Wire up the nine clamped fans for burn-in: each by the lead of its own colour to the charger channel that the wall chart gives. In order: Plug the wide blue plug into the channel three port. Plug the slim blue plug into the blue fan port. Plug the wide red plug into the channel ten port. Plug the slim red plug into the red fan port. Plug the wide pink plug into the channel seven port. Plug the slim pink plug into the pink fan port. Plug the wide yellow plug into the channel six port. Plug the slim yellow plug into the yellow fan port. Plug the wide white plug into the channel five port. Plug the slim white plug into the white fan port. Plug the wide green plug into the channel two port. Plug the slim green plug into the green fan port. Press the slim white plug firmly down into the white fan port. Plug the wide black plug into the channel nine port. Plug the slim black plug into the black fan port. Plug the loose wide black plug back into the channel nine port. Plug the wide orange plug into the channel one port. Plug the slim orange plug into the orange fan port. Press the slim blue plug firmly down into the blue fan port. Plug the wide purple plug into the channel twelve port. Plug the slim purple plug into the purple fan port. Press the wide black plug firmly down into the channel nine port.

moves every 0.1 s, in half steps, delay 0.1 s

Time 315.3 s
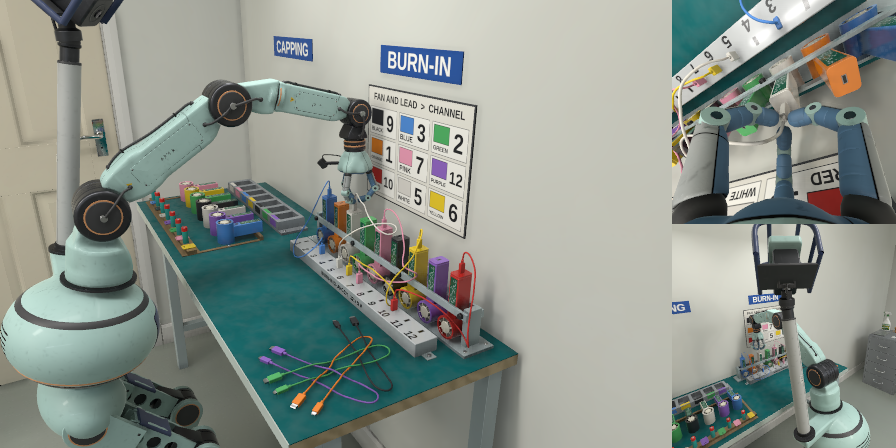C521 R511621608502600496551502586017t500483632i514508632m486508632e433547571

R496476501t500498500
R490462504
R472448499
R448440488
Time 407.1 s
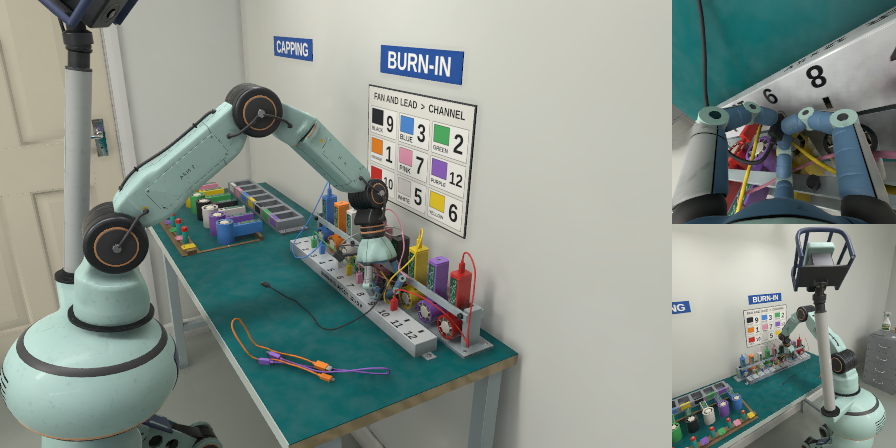C521 R525658537513595470555518582010t500483632i506504627m487508632e455544528

Rt500496501
Ri510505505
Ri510505505
R500504500i511505505m500500501
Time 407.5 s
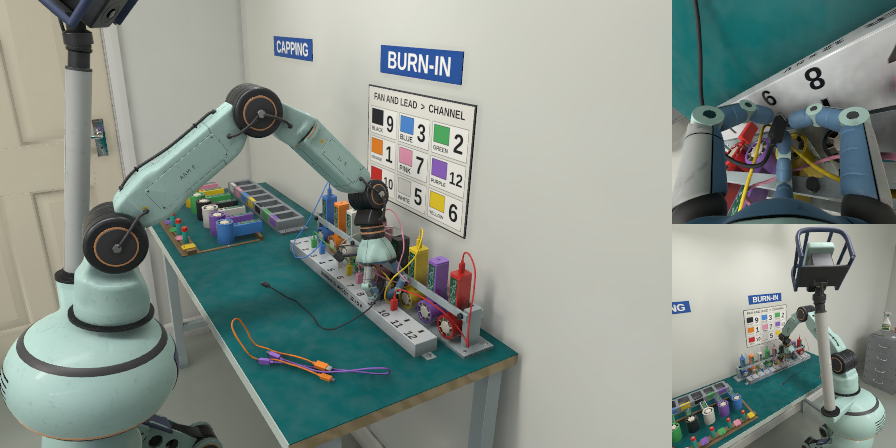C521 R525658537513595471555517582021t500479632i512507630m482511632e455544528

R501500499i511506505m501500500
R502492496501500501500t500501500i511506505
R503480492515498508500
R505468487529496514500t500506500i498499501m504497500
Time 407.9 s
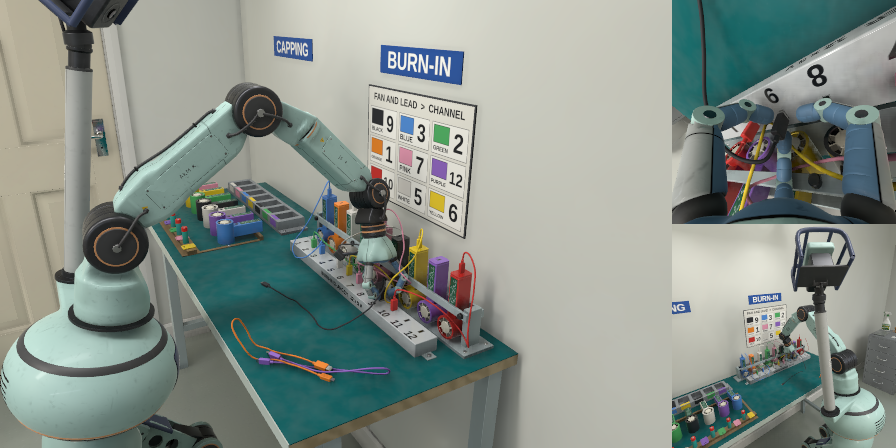C521 R525657536511596473555516582029t500479633i522512634m482511632e455543527

R506466486532496514500i494497498
R506472489528496512500i493496498m504497500
R504484496518498508500t500504500i493496498m504497500
R501496499i494497499m504498500
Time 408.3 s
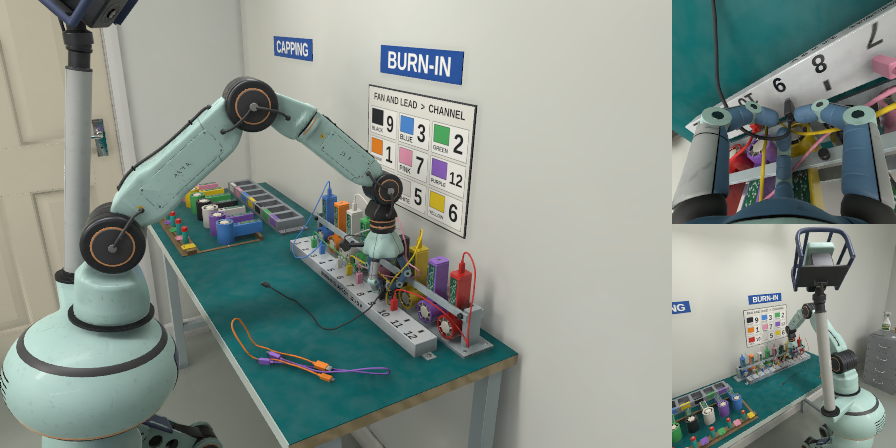C521 R526650534503600494551503586018t500485633i518510633m486508633e455539519

Rt500503500i495497499m504498500
Rt500504500i495497500m505498500
R498502504t500504500i496498500m504498500
R495502507t500505500i496498500m504497500
